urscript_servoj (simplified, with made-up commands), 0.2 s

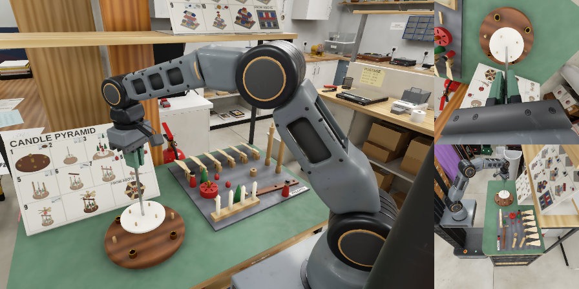R joints -36 32 76 0 71 1, 485 314 275, 0 0 -100, -57 82 0, 8. Torso joints 586. Base. Camera -103 389 622, 78 -42 -47, -47 -88 2
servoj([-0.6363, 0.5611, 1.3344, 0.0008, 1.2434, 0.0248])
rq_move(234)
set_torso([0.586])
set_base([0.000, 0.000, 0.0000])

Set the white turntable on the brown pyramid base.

servoj([-0.6364, 0.5650, 1.3410, 0.0008, 1.2329, 0.0250])
rq_move(255)
set_base([0.000, 0.000, -0.0001])
